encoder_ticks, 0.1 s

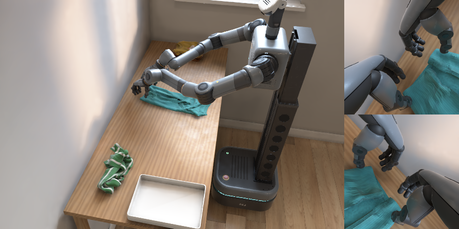R joints 56 27 -61 74 31 -57 51, 714 -33 47, 5 -1 -100, 98 19 5, 42, tips 16 17 123, 26 76 125, 6 76 125, -15 76 121. L joints 61 35 -66 69 59 -42 19, 736 79 46, 5 0 -100, -85 52 -5, 41, tips 17 -18 124, 26 -76 125, 6 -76 124, -15 -76 121. Torso joints 686. Base. Camera 292 1527 1208, 13 -74 -66, -98 -18 1
2682,2357,1353,2886,2399,1395,2633,42,16,17,123,26,76,125,6,76,125,-15,76,121,2745,2451,1295,2837,2715,1566,2262,41,17,-18,124,26,-76,125,6,-76,124,-15,-76,121,686,0,0,2048

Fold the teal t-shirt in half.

2666,2358,1351,2896,2383,1398,2649,43,16,17,123,26,77,125,6,76,125,-15,76,121,2731,2452,1292,2853,2686,1568,2291,41,17,-18,124,26,-76,125,6,-76,124,-15,-76,121,686,0,0,2048
